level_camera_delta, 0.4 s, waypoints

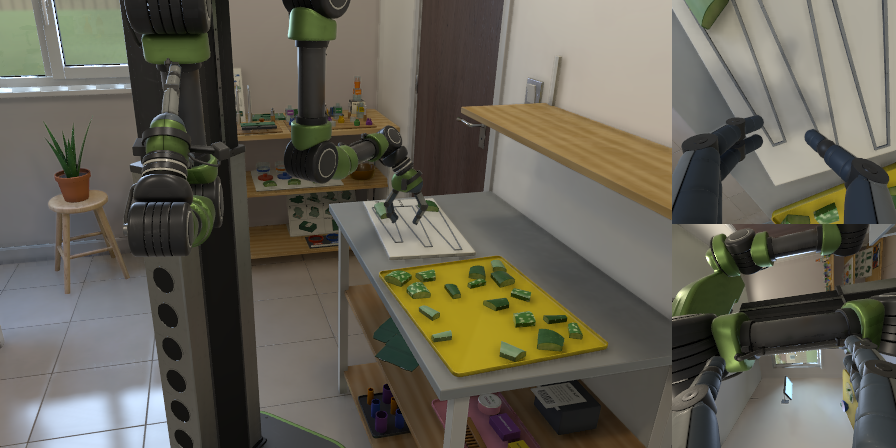R -249 207 917, -10 -14 98, -6 99 14, 126, tips 0 -75 146, 12 74 147, -12 74 147. L 206 658 1592, 0 100 1, 94 1 -34, 45, tips 0 32 145, 12 -30 147, -12 -30 146. Base. Camera 1530, 0 39 92, 100 0 0

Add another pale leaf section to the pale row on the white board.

R500500500 L544500343498561500499t500500500i500500500m500500500 B500500500
